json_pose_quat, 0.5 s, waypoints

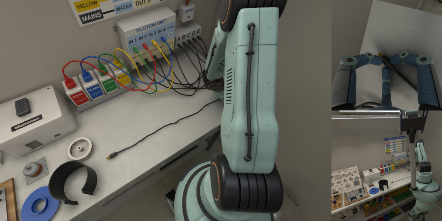R 296 -383 8, -10 -60 -79, 12 78 -61, 18, tips 0 -18 133, 16 7 133, -15 7 133. Base. Head -32 58. Camera 28 174 695, 45 -28 -85, -53 -85 0
{"arm": {"position": [0.296, -0.383, 0.008], "rotation": [0.026, -0.072, -0.944, 0.321], "gripper": 0.018, "thumb": [0.000, -0.018, 0.133], "index": [0.016, 0.007, 0.133], "middle": [-0.015, 0.007, 0.133]}, "base": [0.000, 0.000, 0.000], "head": [-0.557, 1.011]}

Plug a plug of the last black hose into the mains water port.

{"arm": {"position": [0.296, -0.384, 0.010], "rotation": [0.027, -0.072, -0.943, 0.323], "gripper": 0.000, "thumb": [0.000, -0.014, 0.131], "index": [0.010, 0.005, 0.130], "middle": [-0.010, 0.006, 0.130]}}
